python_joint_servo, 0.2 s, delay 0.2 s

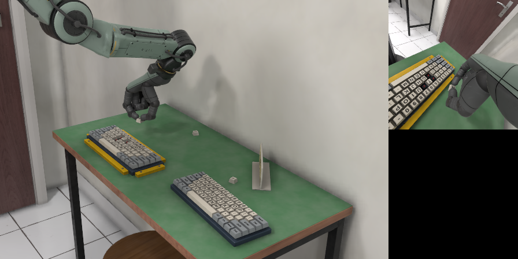R joints -34 33 44 30 -95 -103, 443 350 63, -6 -17 -98, -74 66 -7, 2, tips 22 40 128, 25 69 131, 8 53 79, -13 50 71. Torso joints 789. Base. Camera 506 -1043 650, 6 91 -41, 100 -7 1
arm.servo_j([-0.589, 0.579, 0.775, 0.519, -1.651, -1.799])
arm.gripper.move(0.002)
arm.move_thumb(0.022, 0.040, 0.128)
arm.move_index(0.025, 0.069, 0.131)
arm.move_middle(0.008, 0.053, 0.079)
arm.move_ring(-0.013, 0.050, 0.071)
torso.move(0.789)
base.move(0.000, 0.000, 0.000)

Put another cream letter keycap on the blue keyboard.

arm.servo_j([-0.646, 0.612, 0.708, 0.424, -1.735, -2.037])
arm.gripper.move(0.000)
arm.move_thumb(0.022, 0.044, 0.127)
arm.move_index(0.025, 0.066, 0.129)
